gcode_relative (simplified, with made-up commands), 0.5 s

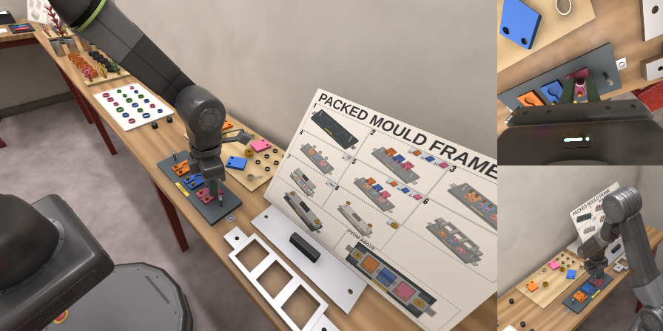R 433 -172 35, 0 1 -100, -46 -89 0, 21. Camera 193 -479 482, 57 44 -69, 63 -78 2

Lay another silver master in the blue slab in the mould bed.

G91 G1 X-0.4 Y-0.2 Z4.3 A0.0 B0.0 C0.0 S36.1
